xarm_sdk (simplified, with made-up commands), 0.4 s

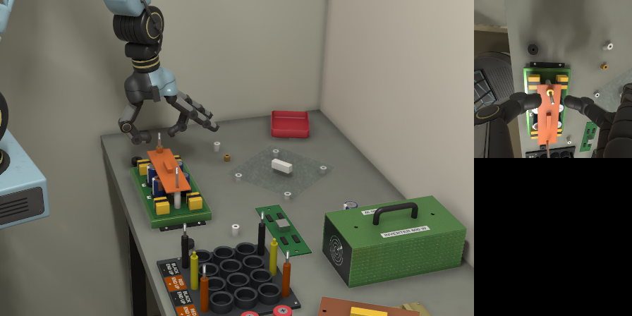R 520 140 108, 14 -3 -99, 96 -23 14, 37, tips 0 -32 158, 30 124 157, 0 29 160, -30 122 160. Base. Camera -179 -1329 922, 46 75 -47, 86 -52 2
arm.set_servo_cartesian([520.5, 139.6, 108.1, 171.9, 0.0, 76.6])
arm.set_gripper_position(208)
arm.move_thumb(0.0, -31.5, 157.7)
arm.move_index(30.3, 124.3, 157.3)
arm.move_middle(0.0, 29.1, 160.2)
arm.move_ring(-30.3, 121.9, 159.5)
base.move(0.0, 0.0, 0.0)

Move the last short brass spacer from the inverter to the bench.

arm.set_servo_cartesian([520.0, 138.9, 95.8, 171.9, 0.1, 76.6])
arm.set_gripper_position(166)
arm.move_thumb(0.0, -26.5, 157.7)
arm.move_index(30.3, 123.8, 157.4)
arm.move_middle(0.0, 24.1, 160.2)
arm.move_ring(-30.3, 124.9, 156.5)
